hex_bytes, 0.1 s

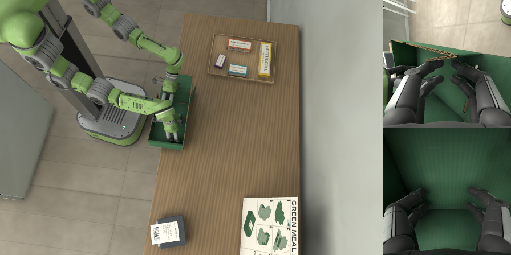R -58 1269 441, 17 99 -2, 13 -1 99, 80, tips 18 -48 147, 18 48 146, -18 48 147, -18 -48 147. L -112 1258 566, -19 73 -65, 1 66 75, 13, tips 18 14 146, 18 -14 147, -18 -14 147, -18 14 147. Base. Camera 2089, 1 94 34, 100 -1 0

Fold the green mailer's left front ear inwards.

8008008008008008005B2800800800800800800800800800800800800800800800800800800E3C800800800800800800800800800800800800800800800
